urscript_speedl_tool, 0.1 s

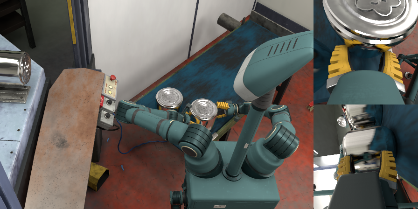R 447 1722 1434, -99 0 -12, 0 100 0, 63. L 299 1720 1349, 65 64 41, 53 0 -84, 67. Camera 1812, 5 76 65, 100 -6 0

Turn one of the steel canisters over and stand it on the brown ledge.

speedl(in_tool([0.001, 0.003, -0.005, 0.00, 0.00, 0.00]), a=5) # right
rq_move(78) # right
speedl(in_tool([0.000, 0.000, 0.000, 0.00, 0.00, 0.00]), a=5) # left
rq_move(85) # left
